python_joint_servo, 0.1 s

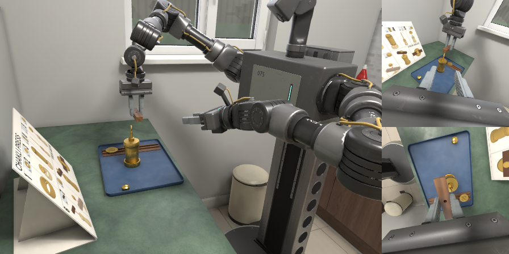R joints 128 32 -128 103 -68 27 -106, 528 -284 226, 0 0 -100, 99 -13 0, 23. L joints 89 38 -90 137 -20 -29 -81, 443 -24 280, 35 -89 -30, -93 -36 0, 44. Torso joints 668. Camera 867 647 577, -49 -78 -38, -86 51 5
right.servo_j([2.240, 0.557, -2.226, 1.800, -1.181, 0.478, -1.855])
right.gripper.move(0.023)
left.servo_j([1.547, 0.661, -1.565, 2.385, -0.342, -0.506, -1.422])
left.gripper.move(0.044)
torso.move(0.668)

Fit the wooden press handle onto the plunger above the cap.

right.servo_j([2.250, 0.587, -2.284, 1.792, -1.154, 0.475, -2.287])
right.gripper.move(0.014)
left.servo_j([1.546, 0.659, -1.565, 2.382, -0.342, -0.505, -1.423])
